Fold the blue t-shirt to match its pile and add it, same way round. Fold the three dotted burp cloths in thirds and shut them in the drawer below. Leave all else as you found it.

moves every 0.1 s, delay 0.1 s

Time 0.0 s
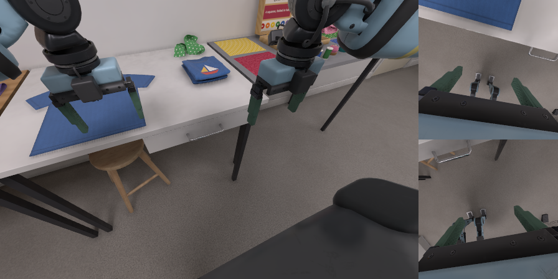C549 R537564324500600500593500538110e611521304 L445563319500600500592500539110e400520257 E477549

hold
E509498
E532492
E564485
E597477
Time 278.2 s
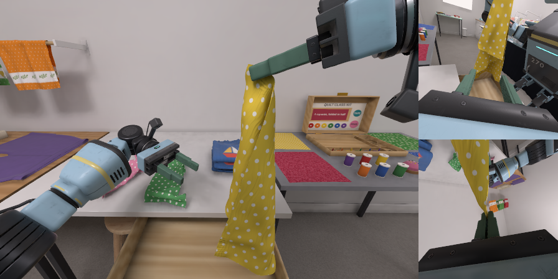C524 R515503314422535552445500417002e616532269 L488561333583521449447500415050e418566290 E500524

R497499492500497500500 L503496492501505501500
R495499489500496500500 L505495489502506501500
R494499486500495500500e501499499 L506494486502507501500
R494500485500494500500e501497498 L505493486501508502500
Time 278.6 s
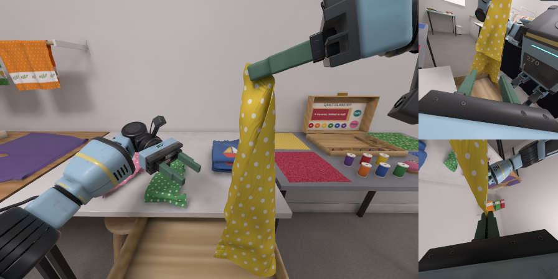C524 R513503309419535547450500413002e616532269 L490559328578523442440501420050e419565291 E500524

R494499485500494500500e499498500 L505493485501509502500
R494499485500494500500 L506493485502509502500
R493500485500494500500 L506493486502509502500
R493499485500494500500 L505493486501509502500
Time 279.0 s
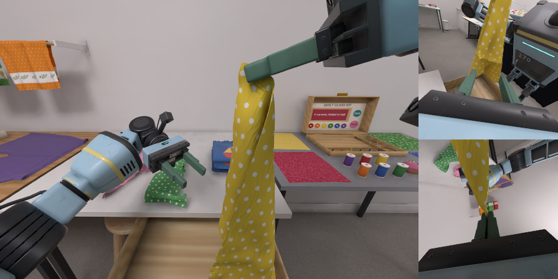C524 R510503303415535539458500409002e616532269 L492556322569528433430501429050e423563292 E500524

R494499485500495500500 L505493485501508502500
R494500485500495500500 L505493485502508502500
R494499485500494500500 L505493486502509502500e507492501
R494499486500494500500 L506493486501508501500e507492503
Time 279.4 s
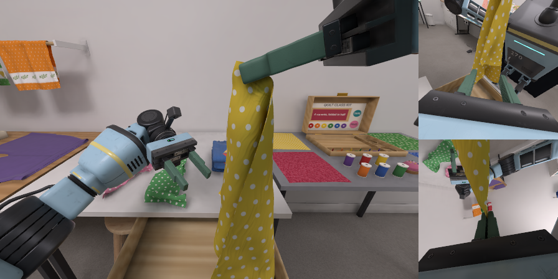C524 R507502297413535534464500407002e615532270 L494554316560531426422500437050e426561292 E500524

R494500486500495500500 L505494487501508501500
R495500488500495500500 L504495489501507502500
R496499491500496500500 L503495491501505501500e503493501
R498499494 L502497494501504501500e501493500
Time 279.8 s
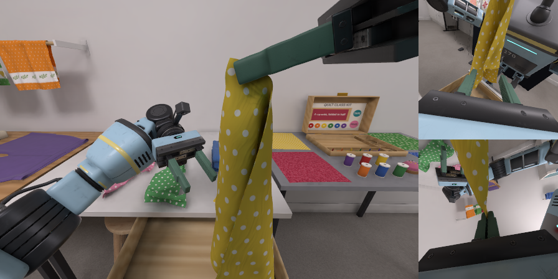C524 R505502291410535526472500404002e613532271 L496551310550533420415500447050e429557293 E500524

R498500495500499500500 L501499497e501495501
R499500498500499500500 L501499498500501500500
hold
hold
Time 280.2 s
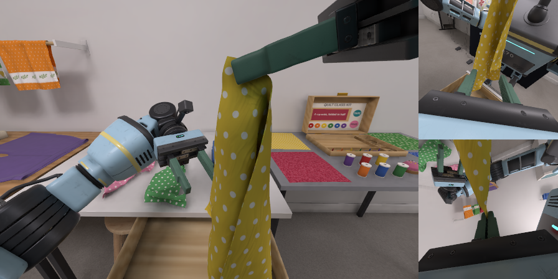C524 R504502290410535525473500404002e613532271 L496550309548534419414499449050e429556293 E500524

hold
hold
hold
hold
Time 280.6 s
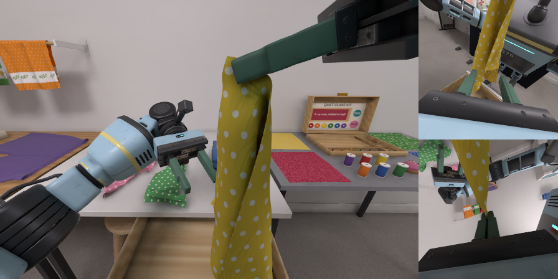C524 R504502290410535525473500404002e613532271 L496550309548534419414499449050e429556293 E500524

hold
hold
hold
hold
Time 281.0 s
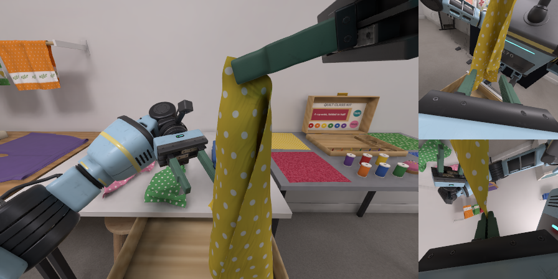C524 R504502290410535525473500404002e613532271 L496550309548534419414499449050e429556293 E500524

hold
hold
hold
hold
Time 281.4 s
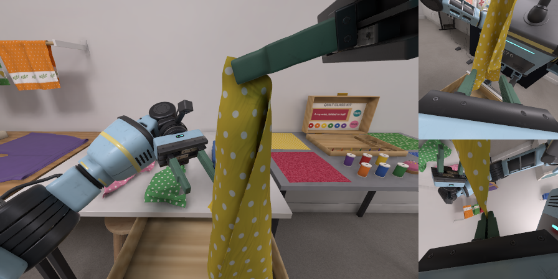C524 R504502290410535525473500404002e613532271 L496550309548534419414499449050e429556293 E500524

hold
hold
hold
hold
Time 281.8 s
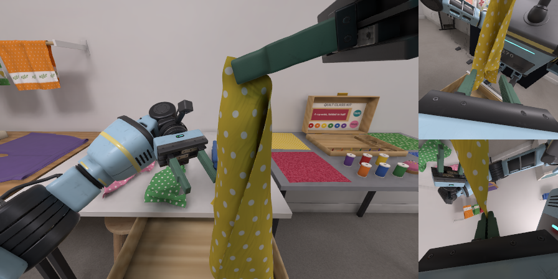C524 R504502290410535525473500404002e613532271 L496550309548534419414499449050e429556293 E500524

hold
hold
hold
hold
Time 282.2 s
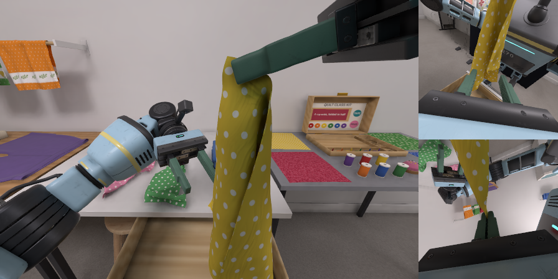C524 R504502290410535525473500404002e613532271 L496550309548534419414499449050e429556293 E500524

hold
hold
hold
hold
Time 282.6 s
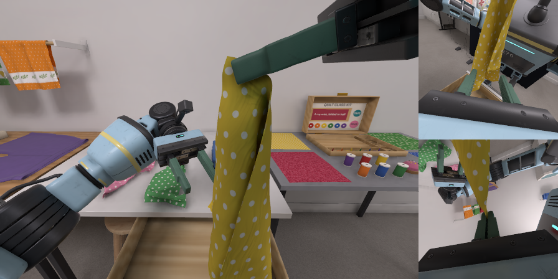C524 R504502290410535525473500404002e613532271 L496550309548534419414499449050e429556293 E500524

hold
hold
hold
hold
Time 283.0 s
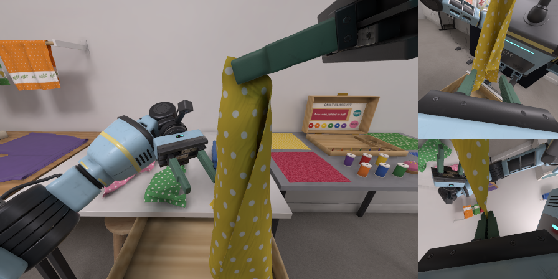C524 R504502290410535525473500404002e613532271 L496550309548534419414499449050e429556293 E500524

hold
hold
hold
hold
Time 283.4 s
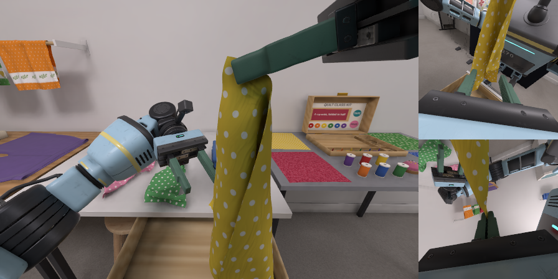C524 R504502290410535525473500404002e613532271 L496550309548534419414499449050e429556293 E500524

hold
hold
hold
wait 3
L502502497
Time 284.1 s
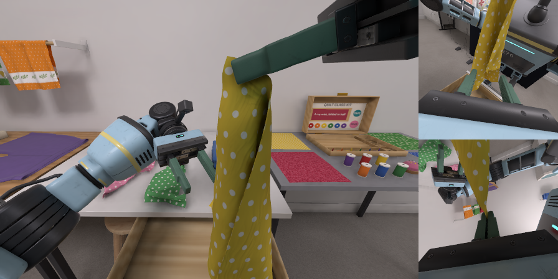C524 R504502290410535525473500404002e613532271 L496550309548534419414499449050e429556293 E500524

L504503493
L506505488
L508507484
L509509482
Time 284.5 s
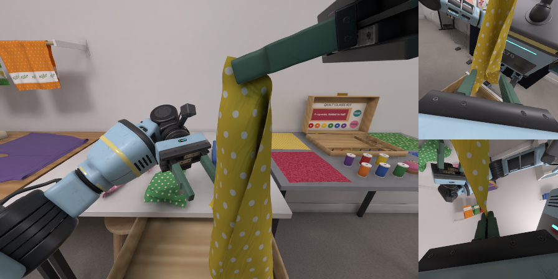C524 R504502290410535525473500404002e613532271 L499552304548534419414499449050e427560292 E500524

L509508483
L507506487
L505504491
L502502495e497500500
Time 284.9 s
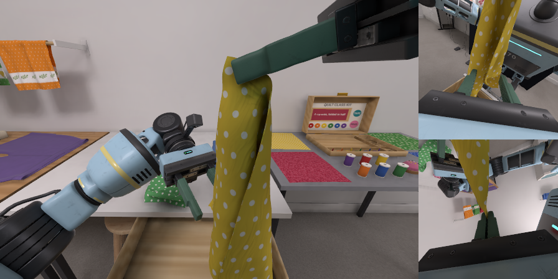C524 R504502290410535525473500404002e613532271 L502555298548534419414499449050e425564292 E500524

hold
L500500500
hold
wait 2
L500500500500500500491
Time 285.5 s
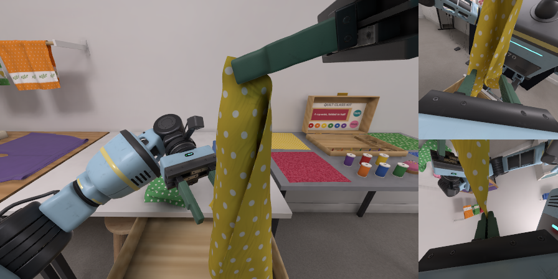C524 R504502290410535525473500404002e613532271 L502555298548534419414500449050e424564292 E500524

hold
L500500500500500500491
hold
L500500500500500500491
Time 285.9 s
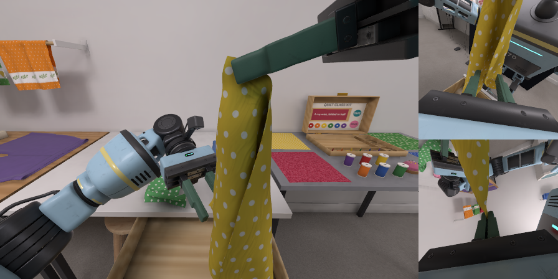C524 R504502290410535525473500404002e613532271 L502555298548534419414500449033e424564292 E500524

hold
L500500500500500500491
hold
L500500500500500500494
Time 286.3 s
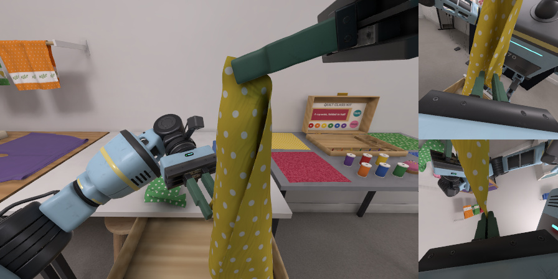C524 R504502290410535525473500404002e613532271 L502555298548534419414500449015e424564292 E500524

hold
L500500500500500500497
hold
L500500500500500500497
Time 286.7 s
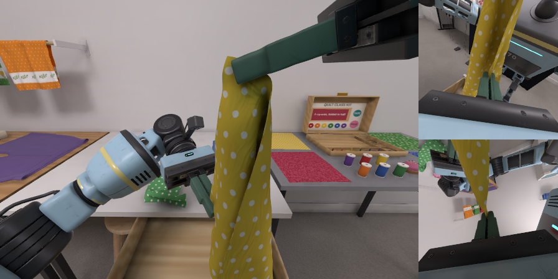C524 R504502290410535525473500404002e613532271 L502555298548534419414500449002e424564292 E500524

hold
hold
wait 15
R501500501499501500500 L499500501
R501501502498502501500 L497499502501499501500
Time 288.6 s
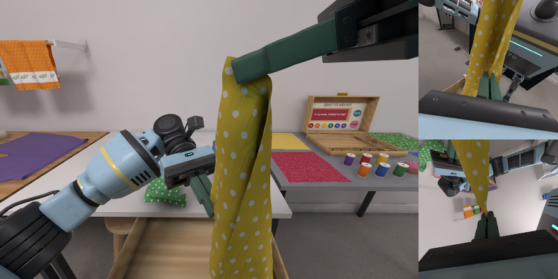C524 R504502290410536526472499404002e613532271 L502555298548534419414499449002e424564292 E500524

R502501504497504502500 L495498504503497502500
R503502505495506503500 L493497505504496502500
R504502507493508503500e506497494 L491497507504495502500
R504503509491510504500e507496493 L489496509505494503500
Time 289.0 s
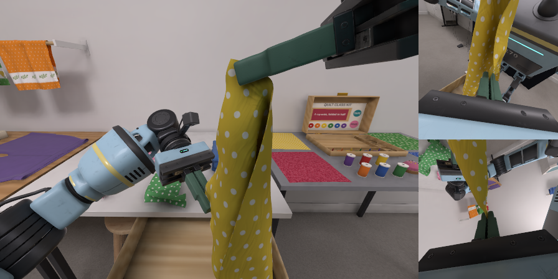C524 R505502292411534530466493406002e614532270 L500554300551539423417500445002e422563292 E500524

R504503510490511505500 L489495509506493504500
R505503510490511505500 L488495509506493504500
R505504510490511504500 L488496509505493504500
R505504509490512504500 L489495509505493504500
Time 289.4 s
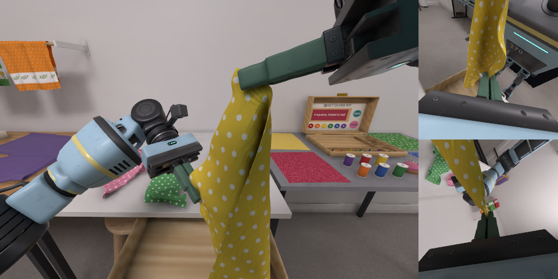C524 R508504297415533541450474417002e617531267 L494553305556549434424500435002e414558291 E500524

R505504509490512504500 L489495509506493504500
R505503509490511505500 L489495509506493503500
R505503509490511505500 L489495508506493503500
R505504509490512504500 L490495508506493504500
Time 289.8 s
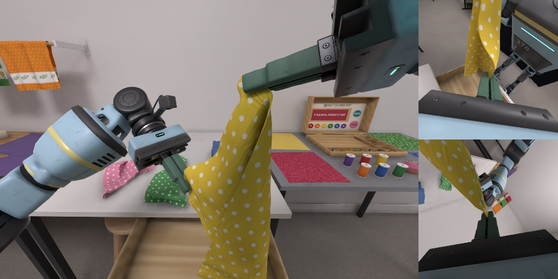C524 R510506300420534549441461430002e618530266 L490551308560556443430502429002e410555290 E500524

R505505508490512504500 L490495507506493504500
R504505507490511505500e502494496 L490495507506493504500
R504504508490511505500 L490494507505493504500e487489495
R504504508490511504500 L491495506505493504500
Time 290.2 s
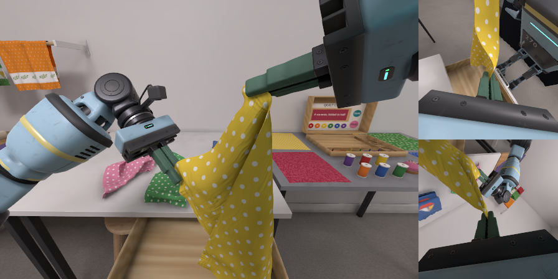C524 R512508304428537558432445451002e618527265 L485548312562566457439505421002e404550287 E500524

R504505507490511504500 L491494506506492504500
R504505507490512505500 L491494506506493504500
R503505506490512505500 L492494505506493503500
R503505506490511504500 L493495504506493503500
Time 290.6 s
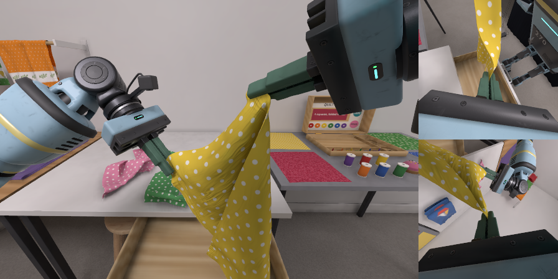C524 R514510307435541564430434472002e617525266 L481545314562573470448509415002e399546285 E500524

R503505506490511504500 L492494503506493504500
R503505506490511505500 L493494503506493504500
R503505505490511505500 L493494503505493504500
R503505505490512504500 L494494503505493504500
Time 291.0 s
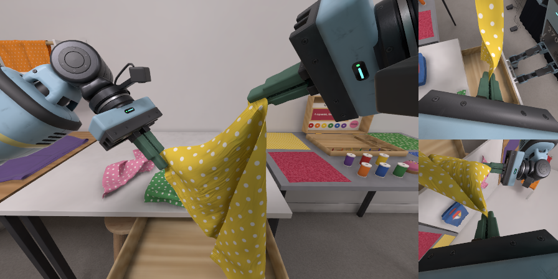C524 R515512310443547568432427494002e614522267 L478542315560578483456514411002e396542283 E500524

R503505505490512504500 L494493503506493504500
R502506505490511504500 L493493502506493503500
R502506504490511505500 L493493502506493503500
R502505504490511505500 L494493502506493504500
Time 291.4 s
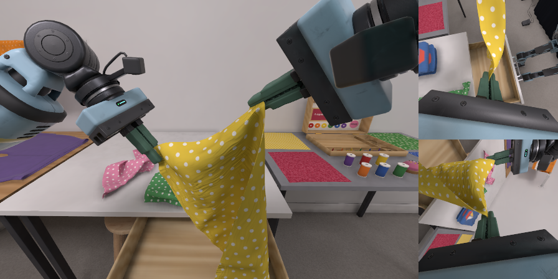C524 R516514312451553569437423515002e612520268 L476540316557582495464519409002e393540282 E500524

R503505504490511504500e494492501 L494493502506493504500
R503506504490512504500 L494494502506493504500
R502506504490512505500 L494493502505493504500
R502506503490511505500 L494493502505493504500
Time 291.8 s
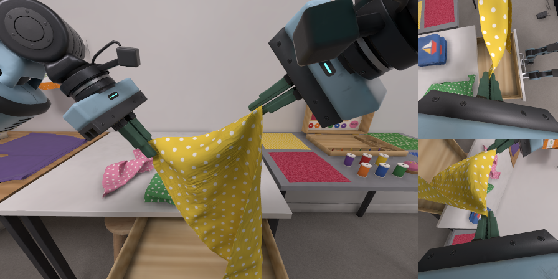C524 R517517314459560569448423537002e609518269 L473537317552585508472526407002e391536280 E500524

R502506503490511505500 L494492502506493504500
R502506503490511504500 L494492501506493504500
R502506503490511504500 L494492501506493503500e495487493
R501506503490511505500 L494493501506493503500e496489494
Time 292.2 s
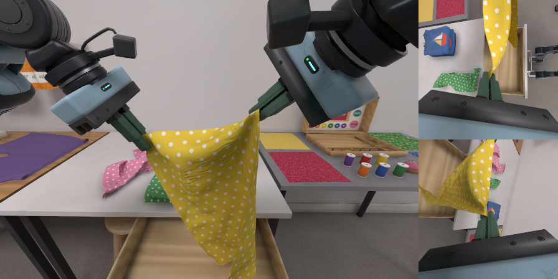C524 R518519315466568565461427556002e606516270 L470533318545587521481533407002e390532278 E500524

R501506502490511505500 L495492501506493504500
R502507502489511504500 L495492500506493504500
R502506502490512504500 L495492500506493504500
R501506501490512505500 L495492500506493504500
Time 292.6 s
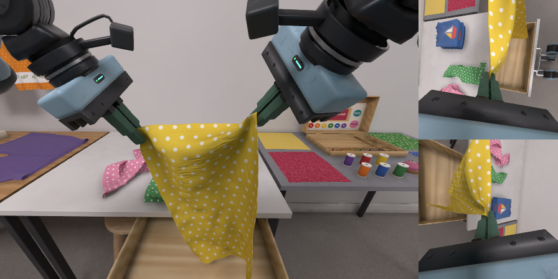C524 R519522316473576559480436574002e602515272 L468529318537586535490541409002e389526275 E500524

R501506501490511505500 L496492500505493504500
R501506501491510504500 L497492500505493503500
R501505501492509503500e498497500 L497493500505494503500
R501504501493507503500 L497494499504496502500
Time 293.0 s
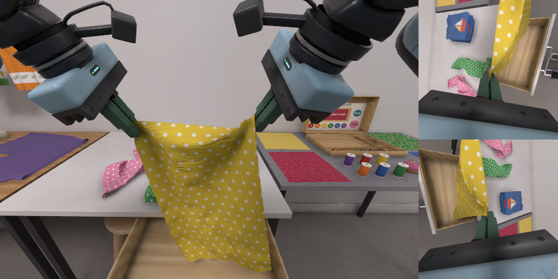C524 R519525316476582552496446584002e600515273 L466526318528585545496548412002e389523274 E500524

R501503500496505502500 L498496499502497502500
R501502500498503501500 L499498500501498501500
R501501500499502500500
L499499500
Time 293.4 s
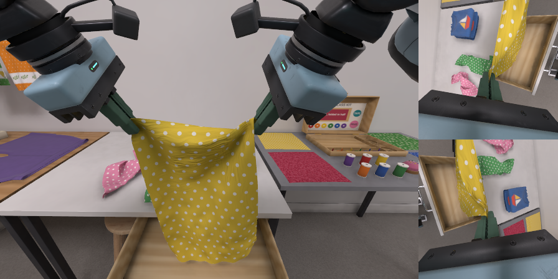C524 R519526316476584549502450586002e600515274 L466525318525584548498550413002e390521274 E500524

hold
hold
hold
hold
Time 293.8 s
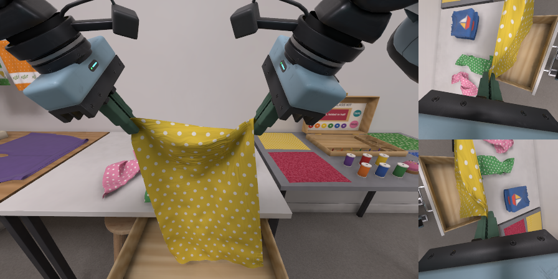C524 R519526316476584549502450586002e600515274 L466525318525584548498550413002e390521274 E500524

E500506
E500527
E500553
E500568
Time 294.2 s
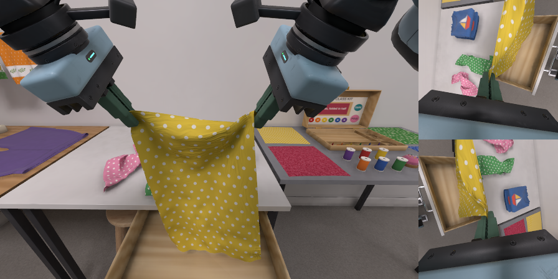C530 R519524317476584549502450586002e600512274 L466523319525584548498550413002e390519275 E500530

E500562
hold
hold
hold
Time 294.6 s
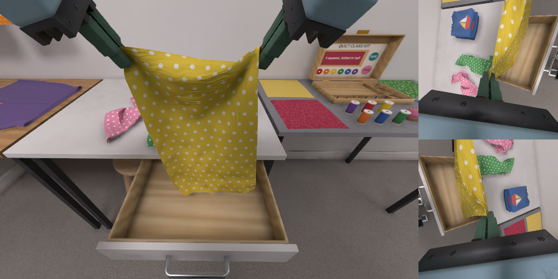C542 R519519319477584549502450586002e600508276 L466518320525584548498550413002e390514276 E500542

hold
hold
hold
hold
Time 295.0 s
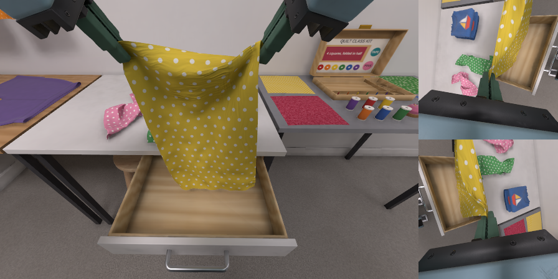C542 R519519319477584549502450586002e600507276 L466518320525584548498550413002e390514276 E500542

hold
hold
hold
hold
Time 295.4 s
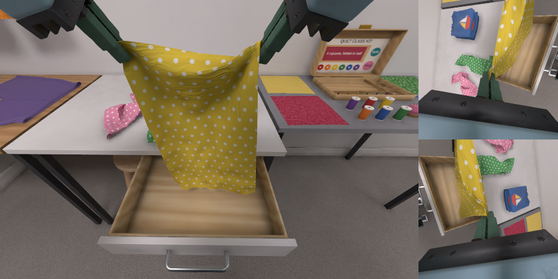C542 R519519319477584549502450586002e600507276 L466518320525584548498550413002e390514276 E500542

hold
hold
hold
hold
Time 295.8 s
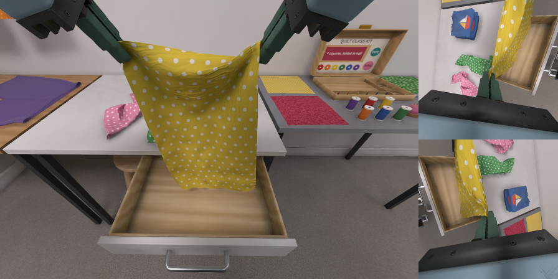C542 R519519319477584549502450586002e600507276 L466518320525584548498550413002e390514276 E500542

hold
hold
hold
R501500500501499500500 L499500499
R500500500502498500500 L499500498
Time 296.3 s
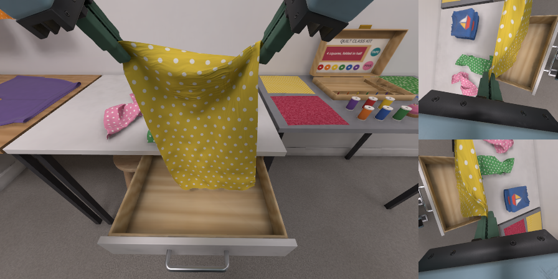C542 R519519319477584549502450586002e600507276 L466518320525584548498550413002e390514276 E500542

R500501499504497500500 L499500496499500501500
R499502498506495501500 L498500495498499501500
R499503498508494502500 L498500493497499501500
R499504498510493502500 L498500492496500501500
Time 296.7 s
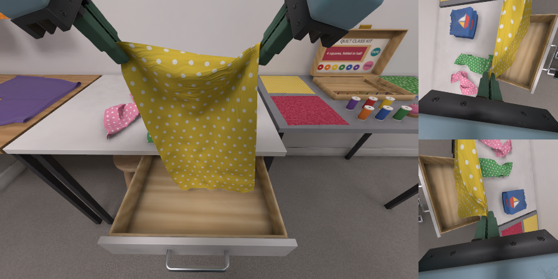C542 R519520318472580553498444583002e603510275 L465518319524585546498548412002e390514276 E500542

R498503497511491502500 L498500491496500501500
R498503497511491502500 L498500491497499501500
R498503497512491502500 L498500491497499502500
R497504496512491502500 L498500491496499502500
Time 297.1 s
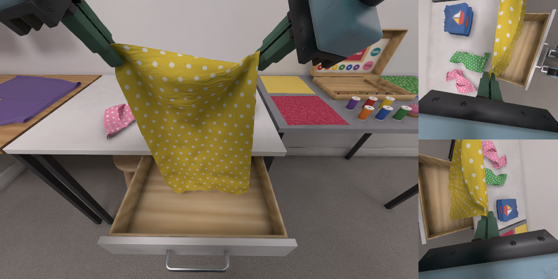C542 R518521317462570561490431572002e609515273 L465518315522588542498544410002e390513276 E500542

R497503496511491502500 L499500491496499501500
R497503496511491502500 L498500491497500501500
R497503496511491502500 L498500491496500501500
R497503496511491503500 L498500491496499501500
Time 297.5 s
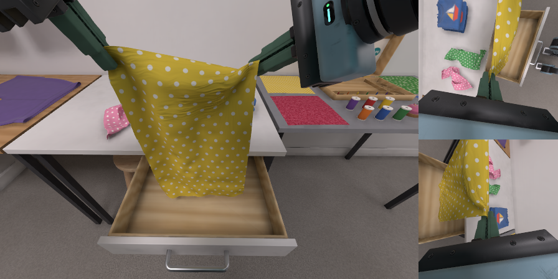C542 R516522315453559566485421560002e613520272 L464518311520590538498539408002e390512276 E500542

R498503496511492503500e513513492 L498500491496499502500
R497503496511492502500e513512492 L498500491496499502500
R497503496511491502500e512514492 L498501491496499501500e499496497
R497503496511491503500e512516492 L498501491497500501500
